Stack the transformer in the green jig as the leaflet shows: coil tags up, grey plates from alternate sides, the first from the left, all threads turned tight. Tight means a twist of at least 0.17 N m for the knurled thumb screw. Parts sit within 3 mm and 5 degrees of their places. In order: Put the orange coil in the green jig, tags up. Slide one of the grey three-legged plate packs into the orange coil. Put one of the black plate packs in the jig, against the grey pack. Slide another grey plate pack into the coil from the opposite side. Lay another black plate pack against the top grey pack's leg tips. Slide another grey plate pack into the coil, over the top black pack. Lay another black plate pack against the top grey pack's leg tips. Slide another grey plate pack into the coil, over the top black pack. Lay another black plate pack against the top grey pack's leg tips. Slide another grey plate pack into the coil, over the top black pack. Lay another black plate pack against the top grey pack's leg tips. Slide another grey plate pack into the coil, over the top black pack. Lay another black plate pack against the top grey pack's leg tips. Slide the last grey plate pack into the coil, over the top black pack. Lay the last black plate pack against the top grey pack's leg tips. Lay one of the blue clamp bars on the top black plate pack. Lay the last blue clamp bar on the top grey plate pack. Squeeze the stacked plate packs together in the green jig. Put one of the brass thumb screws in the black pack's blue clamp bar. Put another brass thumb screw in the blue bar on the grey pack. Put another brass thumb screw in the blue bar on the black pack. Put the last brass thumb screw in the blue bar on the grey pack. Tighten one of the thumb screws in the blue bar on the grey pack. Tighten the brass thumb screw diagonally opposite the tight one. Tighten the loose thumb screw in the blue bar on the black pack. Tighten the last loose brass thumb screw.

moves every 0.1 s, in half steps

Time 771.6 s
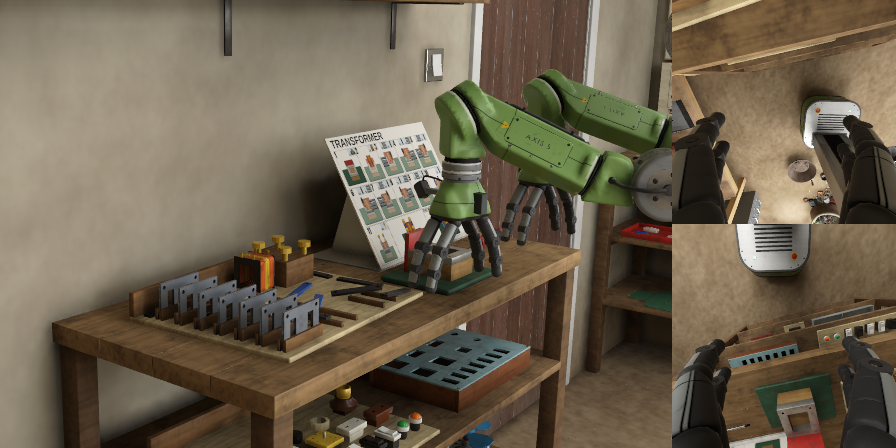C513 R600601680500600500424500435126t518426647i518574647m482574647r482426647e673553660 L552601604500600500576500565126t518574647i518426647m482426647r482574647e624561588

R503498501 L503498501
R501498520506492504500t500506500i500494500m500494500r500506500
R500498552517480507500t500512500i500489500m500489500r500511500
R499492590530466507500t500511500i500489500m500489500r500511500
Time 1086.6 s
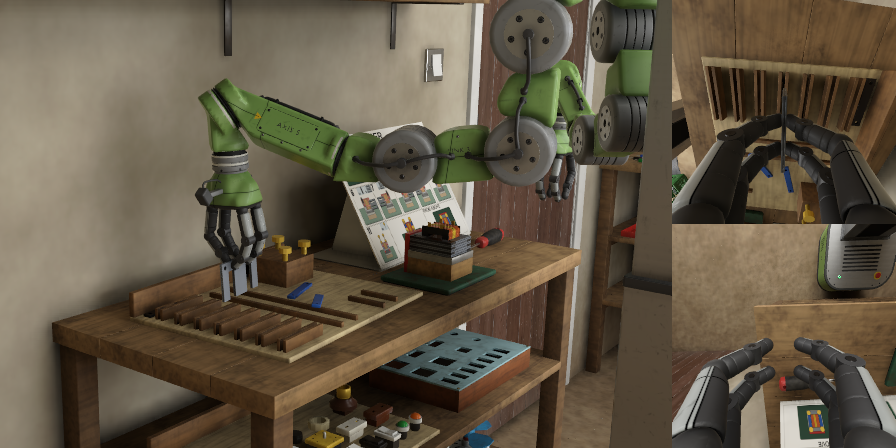C513 R628602777500600500440500420022t518481647i518519647m482519647r482481646e632561703 L464603634509600502413507548000t519507645i518493646m482493646r482507646e532557611

L500456574507476465500
L504468590509474460500
L508478599509472460500e424428544
L519486598508472458500e434454543
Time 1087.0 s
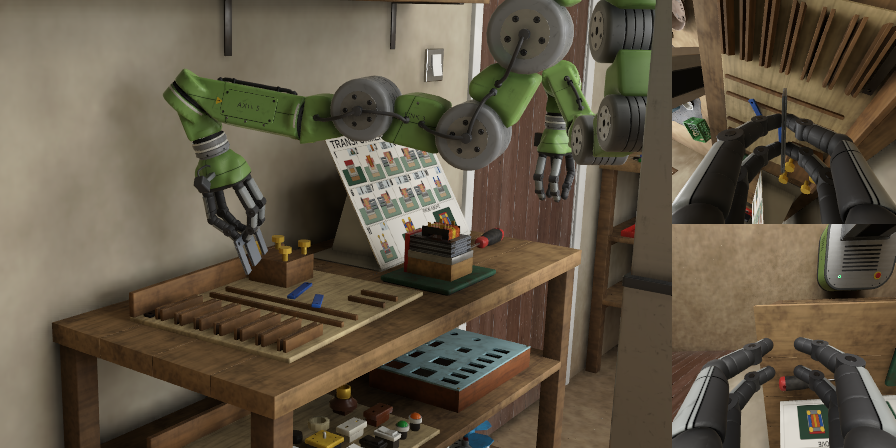C513 R628602777500600500440500420022t518481647i518519647m482519647r482481646e632561703 L466597655538592512411533531000t519507645i518493646m482493646r482507646e517539619

L532488594509470457500
L551492582510470459500
L570492570510470459500
L587496552509470457500
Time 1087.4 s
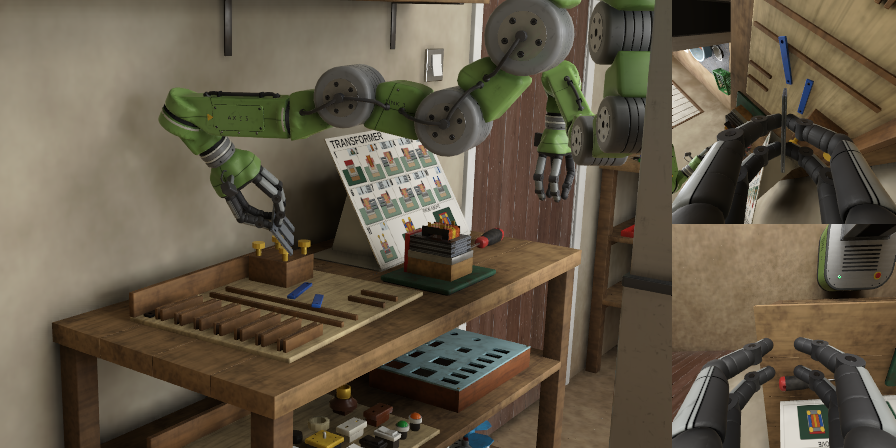C513 R628602777500600500440500420022t518481647i518519647m482519647r482481646e632561703 L479595673560575528420559515000t519507645i518493646m482493646r482507646e511535625

L597496536509470457500
L606500522511472456500
L609502511510472454500
L610508509510472454500
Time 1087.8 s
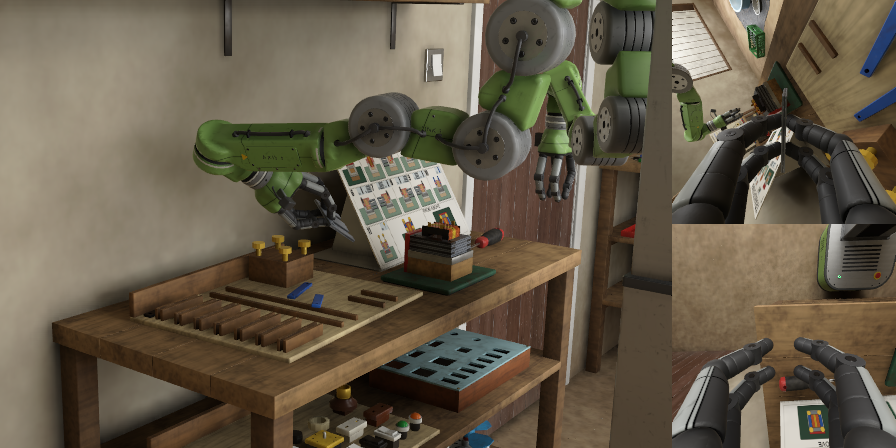C513 R628602777500600500440500420022t518481647i518519647m482519647r482481646e632561703 L502595678572551547441581504000t519507645i518493646m482493646r482507646e524546620

L608512510510472454500
L607520512510472454500
L606528518510472454500
L599538526510472454500
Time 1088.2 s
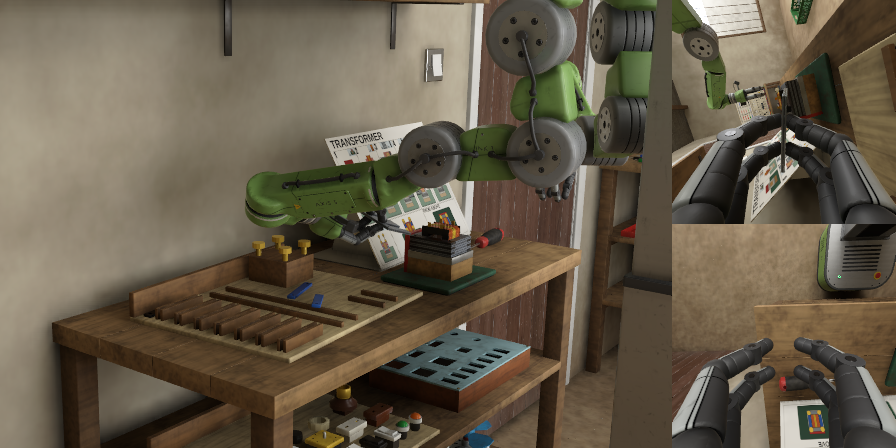C513 R628602777500600500440500420022t518481647i518519647m482519647r482481646e632561703 L522598682573526563466594500000t519507645i518493646m482493646r482507646e543556613

L592548534508472455500
L576550535509474461500
L561548532508478467500
L540538522505482475500
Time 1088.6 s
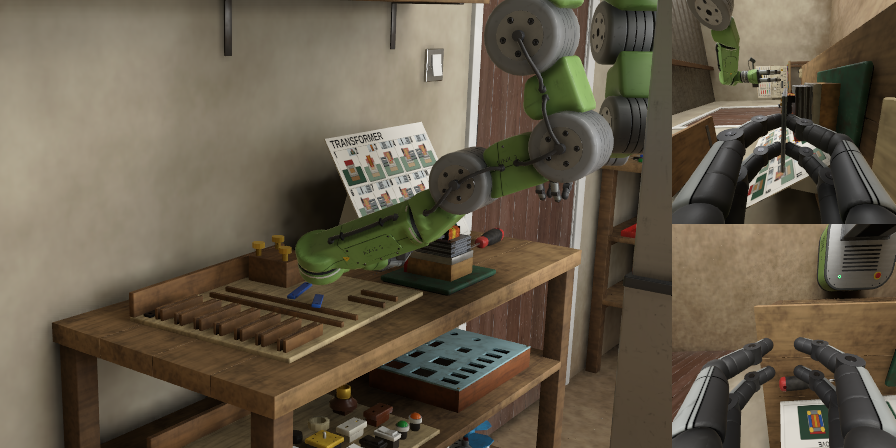C513 R628602777500600500440500420022t518481647i518519647m482519647r482481646e632561703 L540608691563500578498600502000t519507645i518493646m482493646r482507646e555565610

L525528514503488485500
L512514505t500472482i500542467
L504504498
L501500497500498500500
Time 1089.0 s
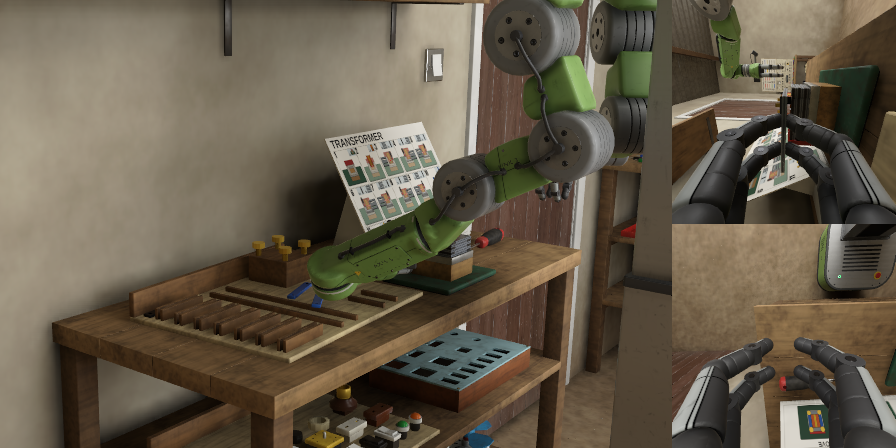C513 R628602777500600500440500420022t518481647i518519647m482519647r482481646e632561703 L541611693560496580502600503000t519507645i518493646m482493646r482507646e557568609

hold
hold
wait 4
L503498496
hold
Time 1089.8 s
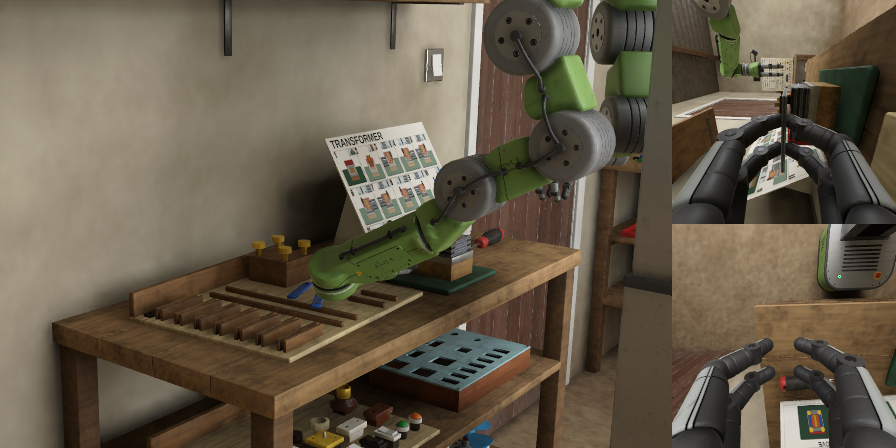C513 R628602777500600500440500420022t518481647i518519647m482519647r482481646e632561703 L542611693559496581502600503000t519507645i518493646m482493646r482507646e558568609

hold
hold
L502500499
L503502501502500499500
L504502503e501510502
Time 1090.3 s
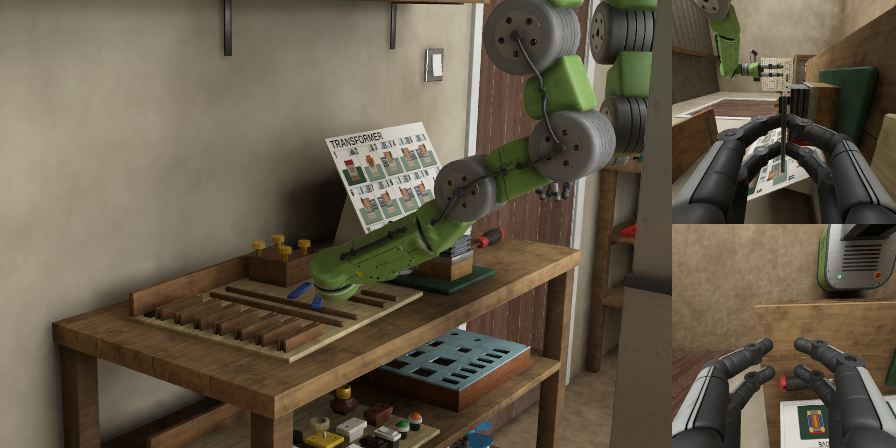C513 R628602777500600500440500420022t518481647i518519647m482519647r482481646e632561703 L542611693559496581502600503000t519507645i518493646m482493646r482507646e558568609

L506502504e504512500
L507502505
L508502507
L506500508
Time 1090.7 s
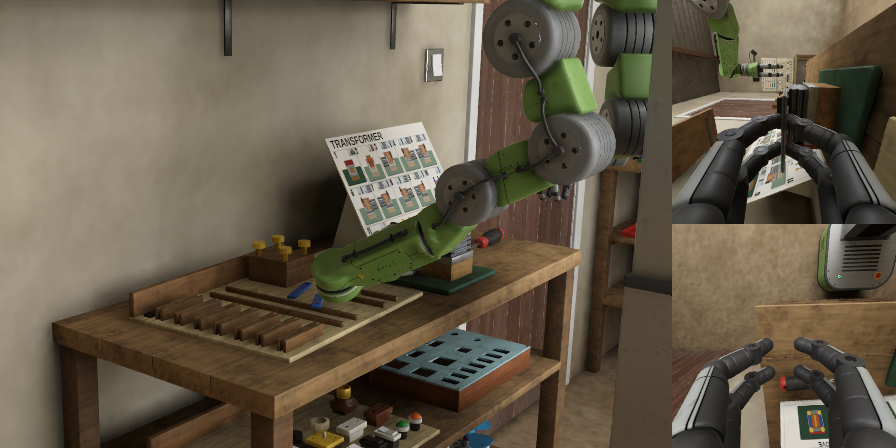C513 R628602777500600500440500420022t518481647i518519647m482519647r482481646e632562703 L543612695559496580502600504000t519507645i518493646m482493646r482507646e558570609

L505500506
L505500506
L508500507
L508500507
